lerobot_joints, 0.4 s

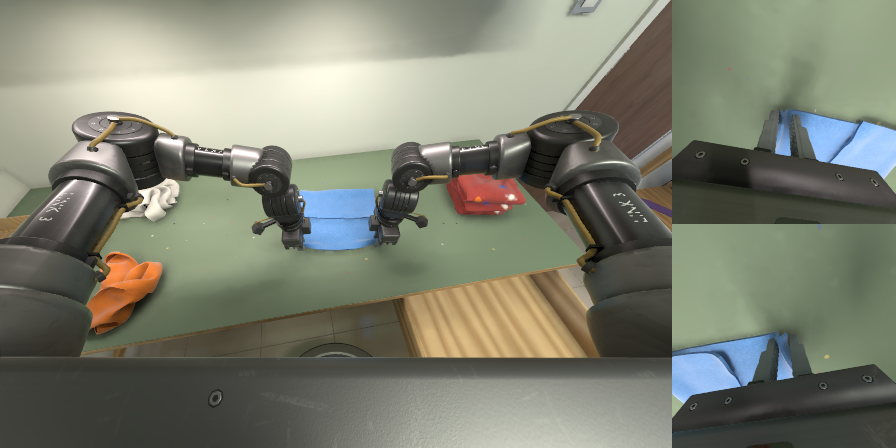R joints 87 21 -108 104 -67 -10 79, 483 -129 795, 5 7 -100, -100 -4 -5, 17. L joints 86 18 -107 105 -69 -11 89, 470 108 795, 5 -7 -100, 100 5 5, 17. Torso joints 699. Base. Head 0 54. Camera 122 0 1384, 58 0 -81, 0 -100 0
{"right_j1.pos": 87.0, "right_j2.pos": 20.7, "right_j3.pos": -108.4, "right_j4.pos": 104.1, "right_j5.pos": -67.3, "right_j6.pos": -9.5, "right_j7.pos": 79.5, "right_grip.pos": 16, "left_j1.pos": 86.2, "left_j2.pos": 18.0, "left_j3.pos": -107.4, "left_j4.pos": 105.4, "left_j5.pos": -68.6, "left_j6.pos": -10.8, "left_j7.pos": 88.8, "left_grip.pos": 15, "t1.pos": 698.7, "forward.pos": 0.0, "left.pos": 0.0, "turn_left.pos": 0.0, "pan.pos": 0.1, "tilt.pos": 54.5}

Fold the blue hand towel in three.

{"right_j1.pos": 87.0, "right_j2.pos": 20.5, "right_j3.pos": -108.4, "right_j4.pos": 102.6, "right_j5.pos": -67.2, "right_j6.pos": -8.8, "right_j7.pos": 78.2, "right_grip.pos": 7, "left_j1.pos": 86.1, "left_j2.pos": 17.8, "left_j3.pos": -107.5, "left_j4.pos": 103.8, "left_j5.pos": -68.5, "left_j6.pos": -10.1, "left_j7.pos": 87.4, "left_grip.pos": 7, "t1.pos": 698.4, "forward.pos": 0.0, "left.pos": 0.0, "turn_left.pos": 0.0, "pan.pos": 0.2, "tilt.pos": 54.4}
